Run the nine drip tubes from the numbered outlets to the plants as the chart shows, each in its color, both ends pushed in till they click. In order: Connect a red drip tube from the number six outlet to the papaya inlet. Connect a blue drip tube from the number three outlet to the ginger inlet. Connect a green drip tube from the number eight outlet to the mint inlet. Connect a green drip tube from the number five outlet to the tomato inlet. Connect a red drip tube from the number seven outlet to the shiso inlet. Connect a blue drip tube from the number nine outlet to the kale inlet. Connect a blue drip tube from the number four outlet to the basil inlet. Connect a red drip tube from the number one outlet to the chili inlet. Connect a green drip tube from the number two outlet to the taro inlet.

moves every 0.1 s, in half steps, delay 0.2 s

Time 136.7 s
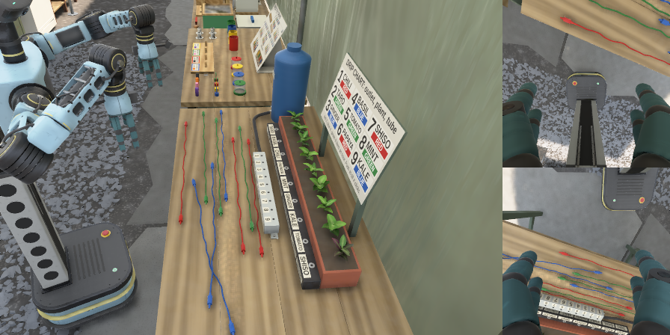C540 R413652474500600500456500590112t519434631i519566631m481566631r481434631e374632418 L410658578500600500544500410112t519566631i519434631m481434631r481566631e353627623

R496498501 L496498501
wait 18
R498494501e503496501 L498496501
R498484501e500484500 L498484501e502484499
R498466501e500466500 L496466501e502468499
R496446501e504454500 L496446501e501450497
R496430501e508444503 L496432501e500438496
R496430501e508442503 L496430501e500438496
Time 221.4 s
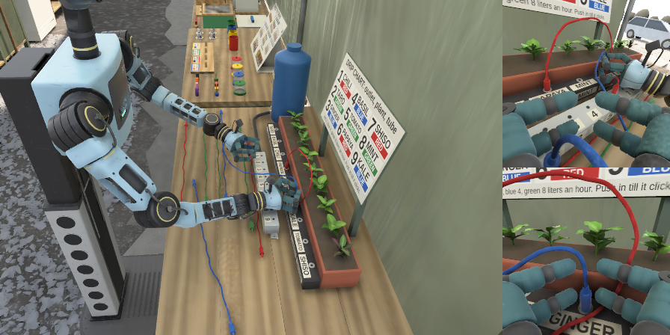C540 R547711481594501533533498406019t519482609i519518609m481517609r481482609e443674420 L509706521572525435437484424016t519516609i519484609m481484609r481516609e402671586

L459512509556550517500
Rm500501501 L459518511562540517500
L461522510565530518500
Rr500500501 L464524512568520521500
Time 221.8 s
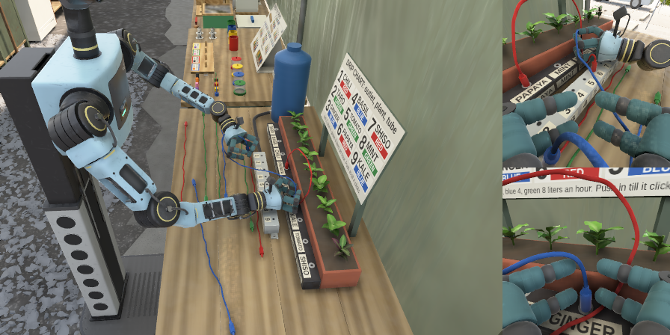C540 R548711481594501533533498406019t519482609i519518609m481517609r481482609e443674420 L503708521549548427418496442016t519516609i519484609m481484609r481516609e411659595

Rm500501500 L466526513571514523500
L467530515572506526500
Rt500501499 L470532516573500528500r500502501
L470536516570494533500
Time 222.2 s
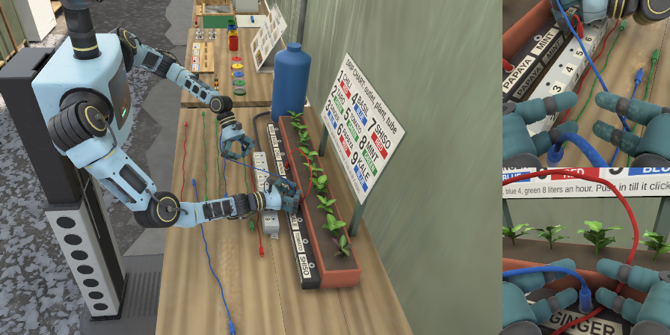C540 R547712481594501533533498406020t519482610i519518609m481518609r481482609e443674420 L497713523536576445413505451016t519516609i519484609m481484609r481514608e418653597

L470538518567490537500
L472538517561486541500r500504501
Rr500500499 L473538514552484542500
R501494497503500501500t500503500 L477536513543484539500r500505502
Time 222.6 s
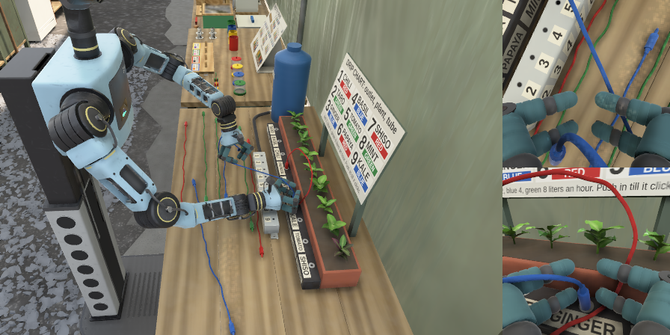C540 R547712481594501533533497406021t519481609i519518609m481518609r481482610e443674420 L494718525524593473414507449016t519516609i519484609m481484609r481514608e424655593

L478534510532486535500t500501501r500506502
L480534510523492526500
Rt500504499 L481532507515496516500t500501502r500506502
Lr500506502
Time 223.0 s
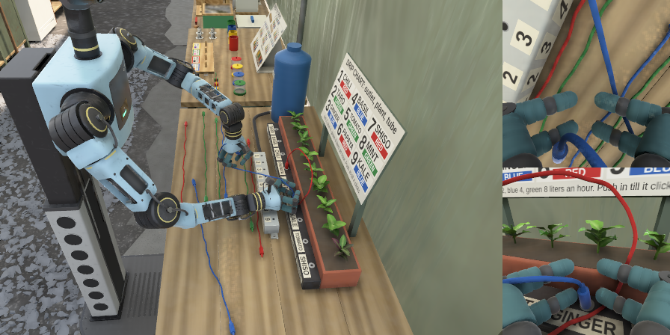C540 R547712481594500533533497406021t519481609i519518609m481518609r481483609e443674420 L492724527504600497419501441016t519516608i519484609m481484609r481514608e435657582

L485516506503502503500r500506502
Rt500505499 Lr500507502
Lt500502503
Rm500499500
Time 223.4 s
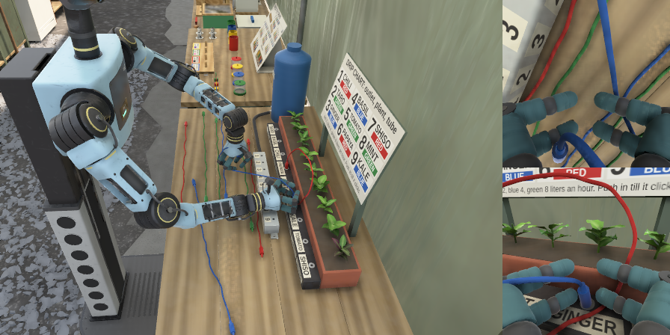C540 R546712481594500533533496406020t519481609i519518609m481518609r481483609e443674420 L491726527500600500420500440015t519515608i519484609m481484609r481515609e436658580

Rr500500501 Lr500506502
L487508505500502500500t500502503
L490506502500496500500
Rt500505499 L493504498500488500500r500506502
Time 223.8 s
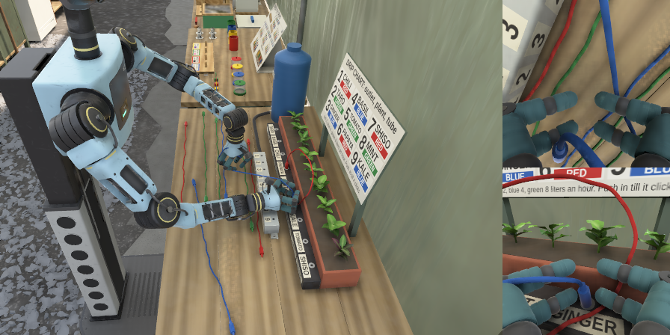C540 R546712481594500533533496406020t519482609i519518609m481517609r481482609e443674420 L491726527500600500421500439016t518516609i519484609m481484609r481516609e436658580

L494502496498482501500
R505492496 L496502495497478499500
Rt500503500 L499500496497474499500t500500501r500505502
Rt500502500m500501500 L502496499499468498500t500499500r500504502
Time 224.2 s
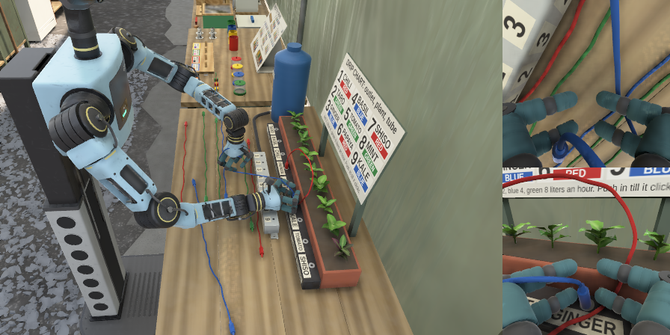C540 R547712481594500533533497406017t519484609i519518609m481517609r481482610e443674420 L492726527500600501426500433018t518518611i519484609m481484609r481517609e437659579

Rt500501500r500500499 L504494500500466500500
Rt500499500 L507492502500462500500t500498499
L509492501498462501500r500501500
Rt500498500 L510490503497460499500t500499498r500499499
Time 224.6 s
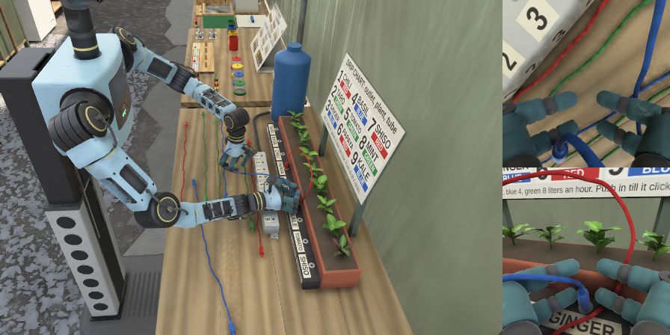C540 R547711481594501533533498406016t519486609i519518609m481517609r481482609e443674420 L493725527500600501440500420017t518517611i519484609m481484609r481520611e437660578

Rt500498500 L510488503499460498500r500498499
Rt500498500 L508488505499460498500r500497499
Rt500498500 L507490512500458500500r500497499
L504490522500456500500r500497499
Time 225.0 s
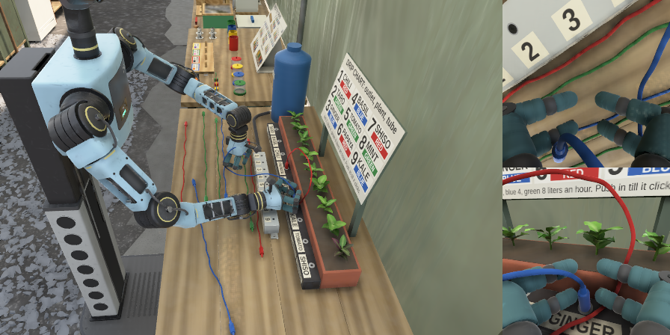C540 R548711481594501533533498406018t519483609i519518609m481517609r481483609e443674420 L494724528500600500459500409016t518516609i519484609m481484609r481519610e436660577

L503492531500454500500
Rm500501501 L505490535500454500500
Rr500500501 L503490535500452500500
L501490532500456500500
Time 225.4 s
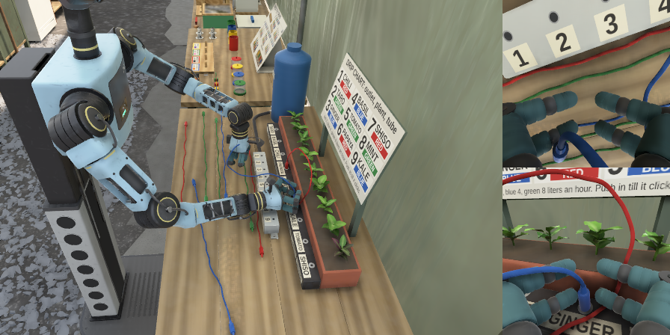C540 R547711481594501533533498406019t519482609i519518609m481517609r481483609e443674420 L495722532500600500482500402016t518516609i519484609m481484609r481517609e435661579

Rr500499501
L498496511502484499500
L500498504
Rt500500501
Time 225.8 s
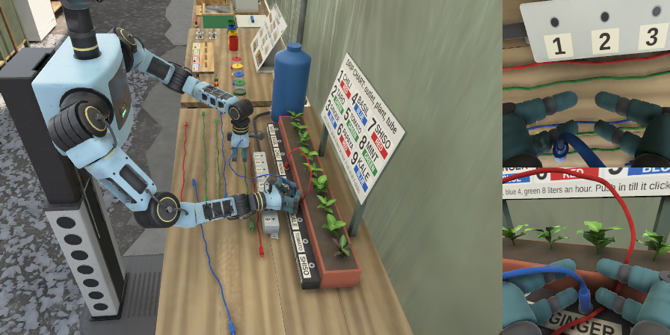C540 R547711481594501533533498406019t519482609i519518609m481518609r481482610e443674420 L496721536500600499500499400016t518516609i519484609m481484609r481517609e433661580

hold
hold
Rr500500499 L499498520500506500500t500507500i500493500m500493500r500507500
R498496501502500499500 L500498540500510500500e496484523
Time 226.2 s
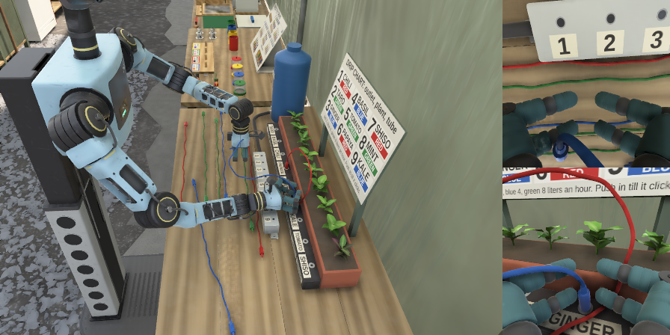C540 R548711481594501533533498406019t519482610i519518609m481518609r481482610e443674420 L496721536500600500501500400016t518516609i519484609m481484609r481517609e433661580

R500496500504500499500t500500499 L503498559500516500500
R501494502 L504498567500518500500
L505498569500518500500
Rt500505500i500495500m500495500r500504500 L505498569500518500500
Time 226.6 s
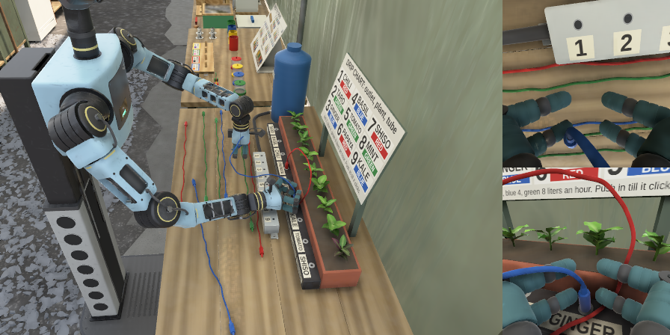C540 R548711481594500533533499406019t519483609i519518609m481518609r481483609e444674420 L497721543500600500495500400029t518523609i519477609m481477609r481523610e432659584

L505498569500518500500
Rt500505500i500495500m500495500r500505500 L503498565500520500500
Rt500505500i500495500m500495500r500505500 L502502555500526500500
Rt500505500i500495500m500495500r500499500 L500504540500534500500
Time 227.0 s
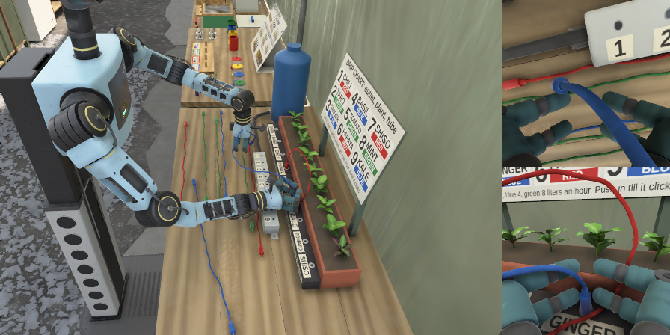C540 R548711481594500533533500406010t519487609i519514609m481513609r481486609e444674420 L498721554500600500485500401030t518523609i519477609m481477609r481523610e430656589

Rt500505500i500495500m500500499 L500506528500538500500
Rt500505500i500495500 L500508522500540500500
Rt500505500i500495500m500501499 L497508520500540500500
Rt500505500i500495500 L497508520500542500500
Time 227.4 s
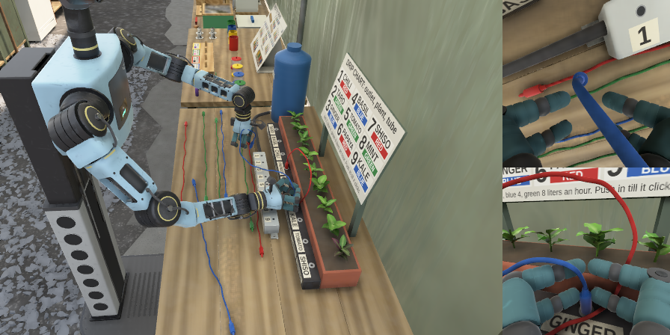C540 R548711481594500533533499406000t519493609i519508609m481513609r481485609e444674420 L498722559500600500467500406030t518523609i519477609m481477609r481523610e429655590

Rt500506500i500495500 L496508519500542500500
Rt500505499i500494499 L496508519500542500500
R497500497t500503498i500495498 L496508519500540500500
R497502499t500505495i500492494m500494497r500506498 L497508520500540500500
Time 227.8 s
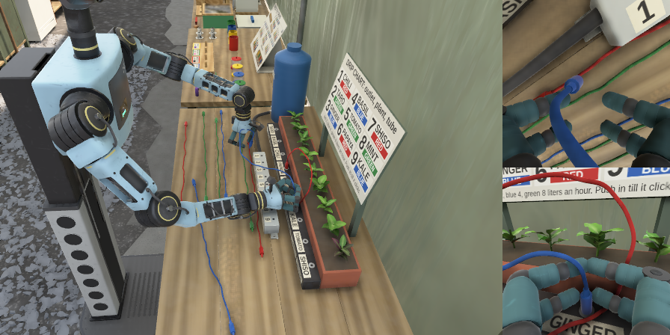C540 R548711481594500533533499406000t519496612i519507612m481513609r481485609e444674420 L498724563500600500447499415030t518523609i519477609m481477609r481523610e428654592

R497504499t500509491i500486488m500488492r500512493 L497508520500540500500
Rt500513488i500482482m500483487r500516488 L497508520502540499500
R497506499t500513488i500481481m500483486r500515487 L496508517502534499500
R497508499m500484486 L496506512500528500500
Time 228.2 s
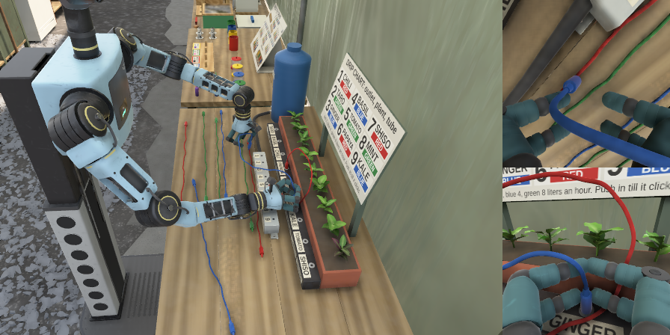C540 R548711481594500533533499406000t519497610i519506611m481511609r481488608e444673421 L497725566499600500430499429030t518523609i519477609m481477609r481523610e428653592

R497510497i500482482 L497506510500522500500
R495512498 L499506509500520500500
L499506509500520500500
L498506507500518500500
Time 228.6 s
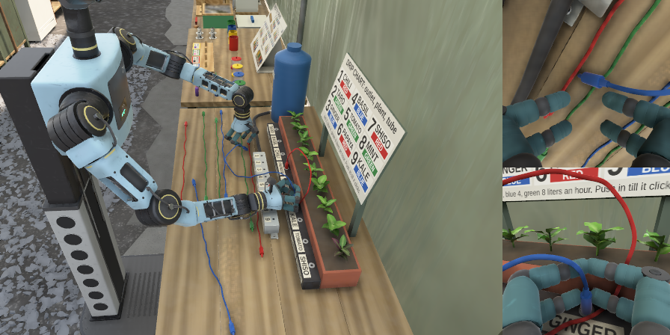C540 R548711481594500533533499406000t519497610i519506610m481511608r481489607e444673421 L497726568500600500421500438030t518523609i519477609m481477609r481523610e427653593

L498504505500514500500
hold
hold
hold
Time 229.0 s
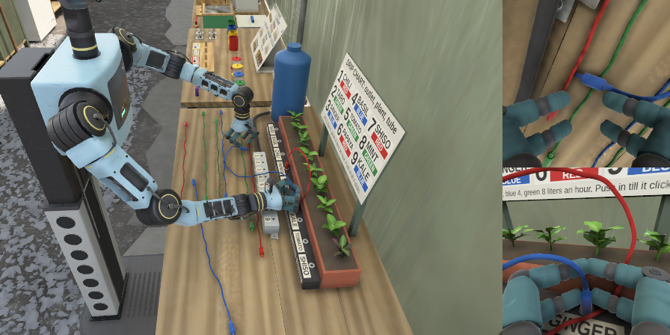C540 R548712481594500533533499406000t519497610i519506610m481511608r481489607e445673422 L497727569500600500416500446030t518523609i519477609m481477609r481523610e427652593

hold
hold
hold
hold
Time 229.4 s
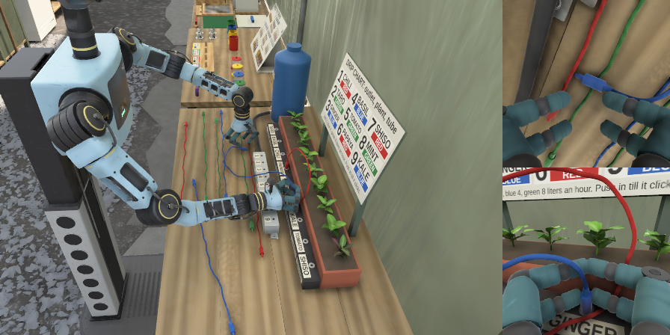C540 R548712481594500533533499406000t519497610i519506610m481511608r481489607e445673422 L497728569500600500415500447030t518523609i519477609m481477609r481523610e427652593

hold
hold
hold
hold
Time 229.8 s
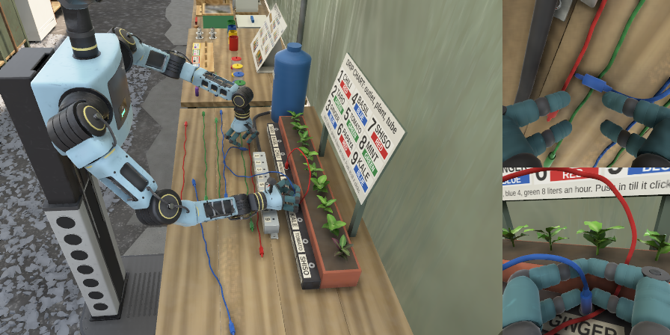C540 R548712481594500533533499406000t519497610i519506610m481511608r481489607e445673422 L497727569500600500415500447030t518523609i519477609m481477609r481523610e427652593

R495502498 L499496498500508500500t500495500i500505500m500505500r500495499
R495498498 L497494497500520500500
R495496498 L494492496500534500500i500505500m500505500r500495500e501488508
L491490493500548500500t500498499i500504498m500505498r500495498
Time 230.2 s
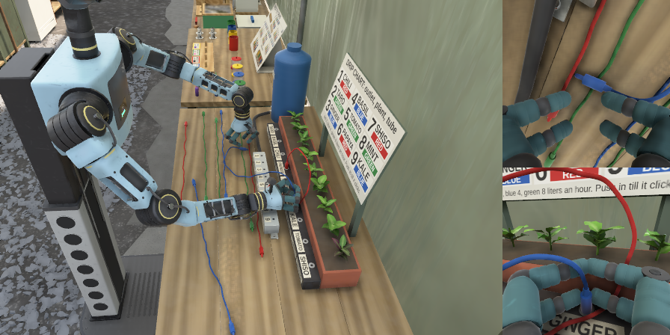C540 R548712481594500533533499406000t519497610i519506610m481511608r481489607e444673421 L497727569500600500414500450023t518519609i519480609m481480609r481520609e427652593

L489486489500562500500t500500501i500501500m500501500r500499500
L488486485500570500500t500500501
L487486483500576500500r500500501
L487488483500578500500
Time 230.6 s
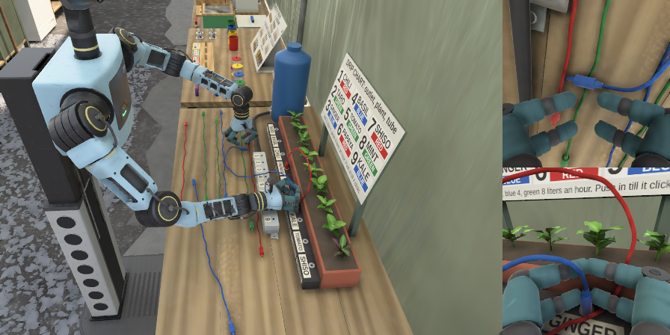C540 R548712481594500533533499406000t519497610i519506610m481511608r481489607e444674421 L496726568500600500403500476019t518518609i519482608m481483609r481517608e427650595

R495498498 L488490481498580501500
L488490481499580503500
L490492478499580503500
L490492478499580503500
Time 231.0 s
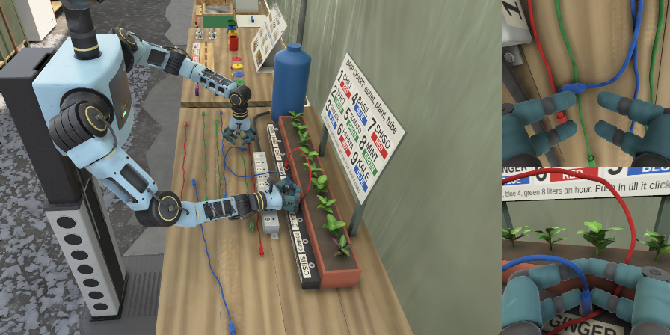C540 R548711481594500533533499406000t519497610i519506610m481511608r481489607e444674421 L494724565499600500402499518020t518518610i519482609m481482609r481517609e427649596

L492494478498580501500
L492496479498580501500
L493498481500580500500
L494498483500580500500e510490498
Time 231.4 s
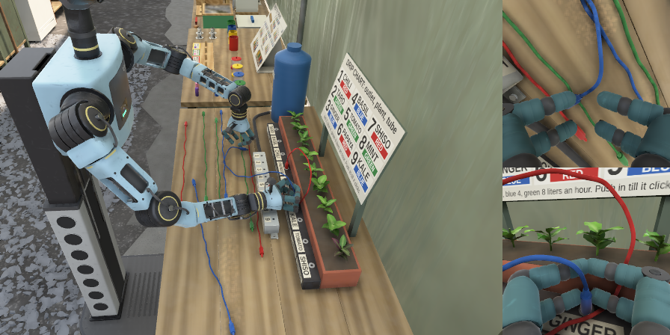C540 R548711481594500533533499406000t519497610i519506610m481511608r481489608e444674421 L493724562499600500418499558020t518518610i519482609m481482609r481517609e427648596

L495500487499576498500
L495500491499572498500
L494502496499562498500
L496502500499554498500
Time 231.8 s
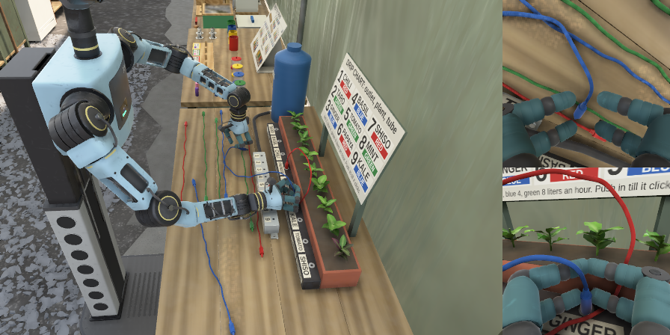C540 R548711481594500533533499406000t519497610i519506610m481511608r481489608e444674421 L493724560499600500449500586020t518518610i519482609m481482609r481517609e428647596

L496502501499542498500
L496500501500532500500
L496500501502520499500
hold
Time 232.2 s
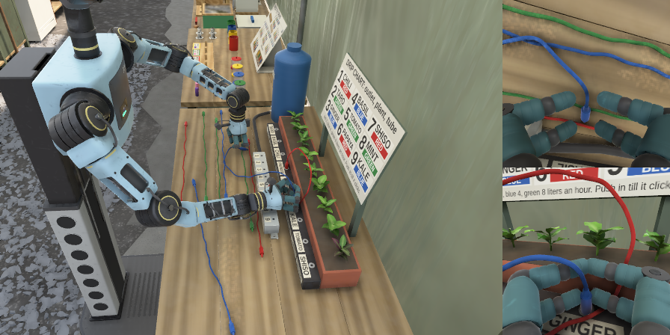C540 R548711481594500533533499406000t519497610i519506610m481511608r481489607e444674421 L492724560500600500472500596020t518518610i519482609m481482609r481517609e428646596

hold
hold
hold
L499500498496498512500t500504499i500496500m500496500r500505500
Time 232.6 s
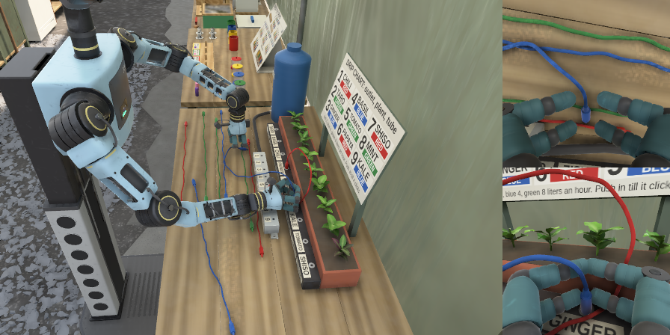C540 R548711481594500533533499406000t519497610i519506610m481511608r481489607e444674421 L492724561500600500477499597020t518518610i519482609m481482609r481517609e428646596

L499504498493498526500
L501506497491498538500t500503500
L501508497488498543500m500498500
L503506497488498543500
L501508497490498540500
